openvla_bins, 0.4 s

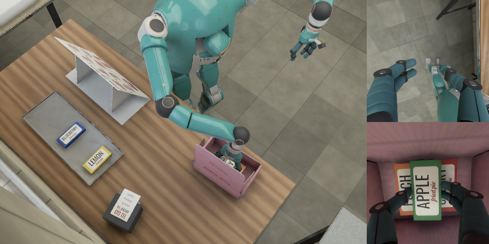R 181 194 1509, -15 61 78, -79 -55 27, 55, tips 0 -39 145, 12 33 146, -12 33 146. L 504 -290 1522, -10 57 81, -87 35 -36, 46, tips 0 32 146, 12 -31 146, -12 -31 146. Base. Camera 1479, -1 -45 -89

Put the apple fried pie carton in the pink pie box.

128 128 128 127 129 128 81 128 128 128 128 127 128 128 127 128 128 128 128 128 128 128 94 128 128 128 128 128 128 128 128 128 128 128 128
